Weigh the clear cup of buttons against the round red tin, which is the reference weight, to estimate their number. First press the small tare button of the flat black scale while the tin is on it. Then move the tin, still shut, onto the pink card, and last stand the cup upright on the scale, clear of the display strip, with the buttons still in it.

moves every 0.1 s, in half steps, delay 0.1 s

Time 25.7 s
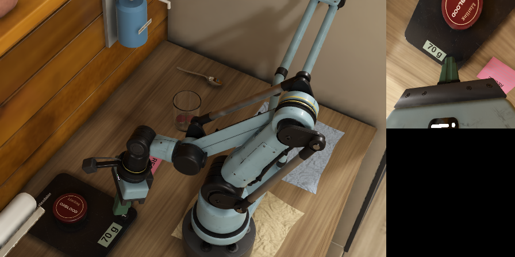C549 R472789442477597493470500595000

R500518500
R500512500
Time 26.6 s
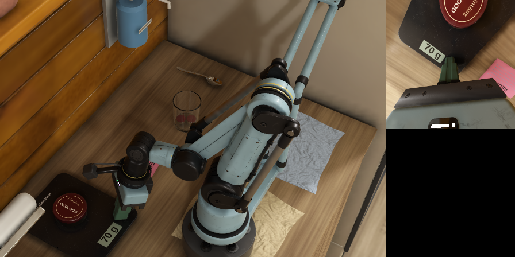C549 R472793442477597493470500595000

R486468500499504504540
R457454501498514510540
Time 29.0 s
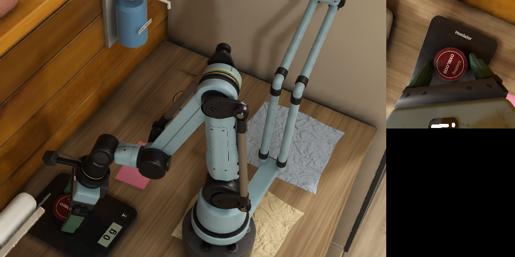C549 R444792443459591497494500600080

hold
R500498500
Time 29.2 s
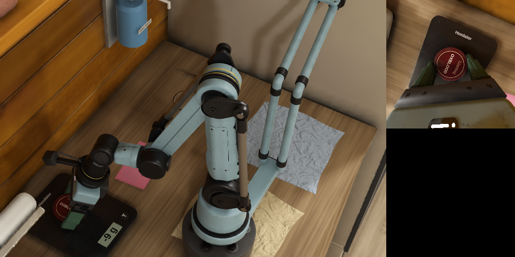C549 R444792443459591497494500600072

R500486500
R502472502
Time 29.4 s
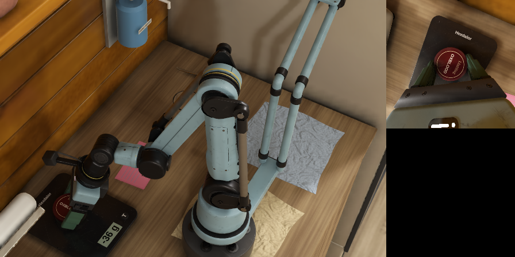C549 R444791443459591497494500600072

R514462514500504500490
R526460528500506500500
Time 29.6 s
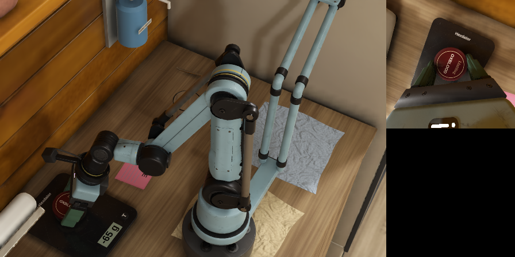C549 R445788443459591497494500600072

R531468533500508500500
R526480528500508500500
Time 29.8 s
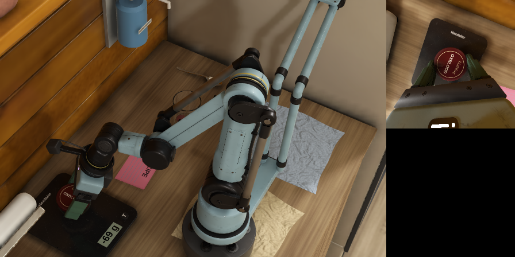C549 R448784447459591498497500600072

R516492517
hold
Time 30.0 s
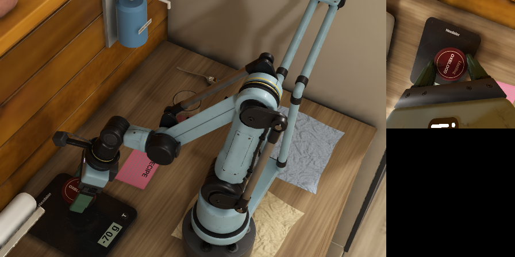C549 R450783449459591499499501600072

hold
hold
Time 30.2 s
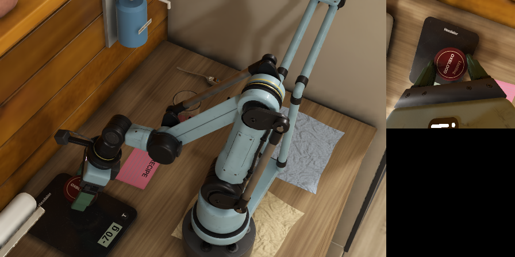C549 R450783449459591499499500600072

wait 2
R514500514500502500500
R532500531500506500500
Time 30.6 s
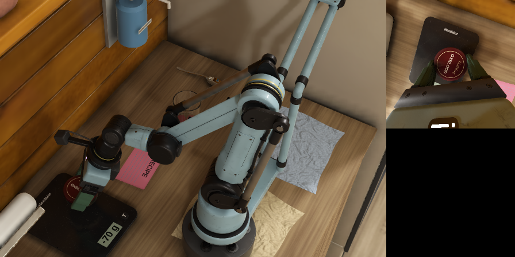C549 R451783450459591499500500600072

R554502557500516500500
R569504575502528500500
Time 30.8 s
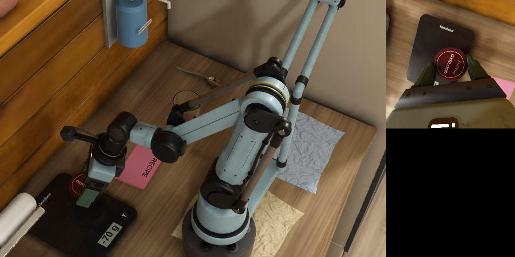C549 R454783453459591500502501600072

R581508589502536500500
R587514592502540498500
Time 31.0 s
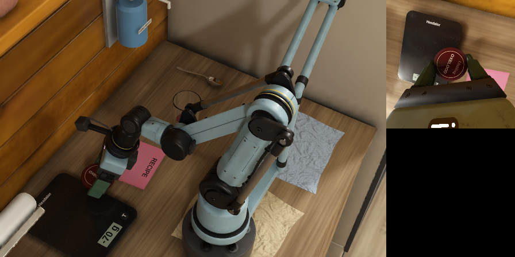C549 R461783461459591504512501599072

R589522593500540498500
R583530590500538498500
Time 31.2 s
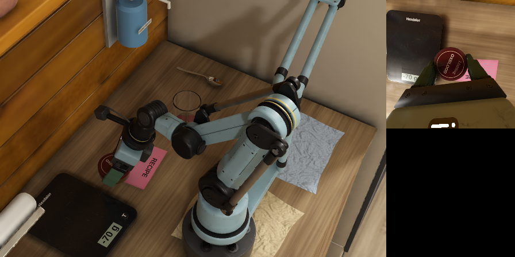C549 R471785471460591511527501596072

R566538571500528498500
R545542547502518498500
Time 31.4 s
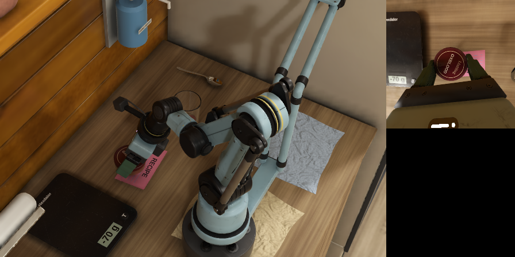C549 R477788478461591514536501593072

R523538524
R509528509
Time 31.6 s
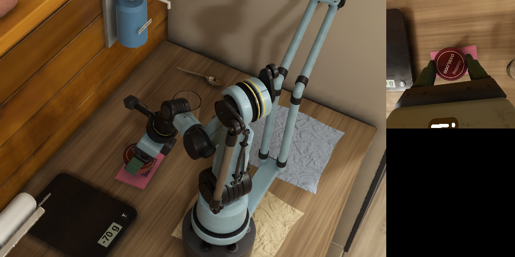C549 R481793482462591517540500592072

R502520502
R500514500
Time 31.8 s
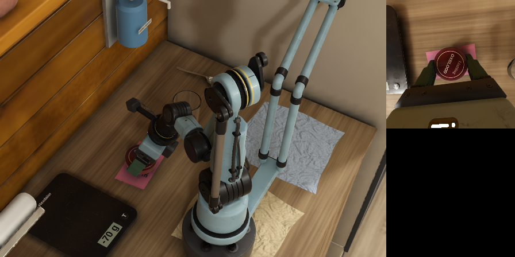C549 R481794482463591517540500591072

R500508500
hold
